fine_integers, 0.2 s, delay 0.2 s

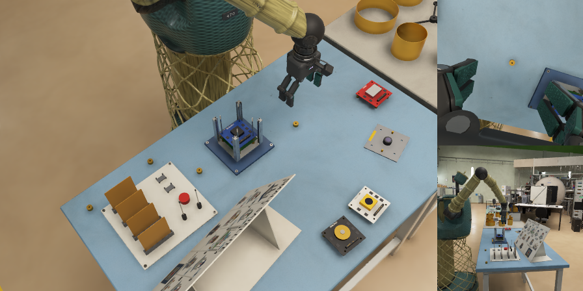R 595 10 1044, -1 -1 -100, 19 -98 1, 102. Base. Camera 1290 -559 2056, -53 22 -82, 49 87 -8
59524,972,104429,31200,2948,-183,10187,0,0,0

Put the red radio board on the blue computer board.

61133,12517,101365,31276,3093,-47,10188,5,3,4
